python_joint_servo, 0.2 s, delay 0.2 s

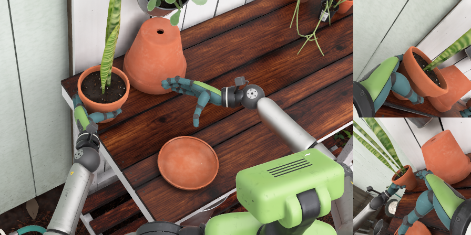R joints 60 9 -62 63 119 -45 10, 578 172 123, -54 78 -30, 82 57 1, 96, tips 15 -37 106, 21 130 107, 4 130 108, -13 131 104, -30 123 86. L joints 0 45 -5 103 -5 -20 134, 613 387 69, 81 -56 -16, -57 -82 0, 96, tips 14 12 122, 21 -119 115, 4 -115 120, -13 -112 119, -28 -110 99. Camera -432 336 1493, 57 -10 -81, 1 -99 13
right.servo_j([1.043, 0.164, -1.077, 1.106, 2.072, -0.789, 0.172])
right.gripper.move(0.096)
right.move_thumb(0.015, -0.037, 0.106)
right.move_index(0.021, 0.130, 0.107)
right.move_middle(0.004, 0.130, 0.108)
right.move_ring(-0.013, 0.131, 0.104)
right.move_little(-0.030, 0.123, 0.086)
left.servo_j([-0.007, 0.779, -0.085, 1.795, -0.091, -0.343, 2.344])
left.gripper.move(0.096)
left.move_thumb(0.014, 0.012, 0.122)
left.move_index(0.021, -0.119, 0.115)
left.move_middle(0.004, -0.115, 0.120)
left.move_ring(-0.013, -0.112, 0.119)
left.move_little(-0.028, -0.110, 0.099)

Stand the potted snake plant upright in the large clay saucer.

right.servo_j([1.043, 0.166, -1.077, 1.110, 2.071, -0.788, 0.174])
right.move_ring(-0.013, 0.131, 0.105)
right.move_little(-0.031, 0.124, 0.084)
left.servo_j([-0.016, 0.795, -0.083, 1.817, -0.077, -0.351, 2.345])
left.move_thumb(0.015, -0.026, 0.124)
left.move_index(0.021, -0.101, 0.122)
left.move_middle(0.004, -0.102, 0.123)
left.move_ring(-0.013, -0.109, 0.120)
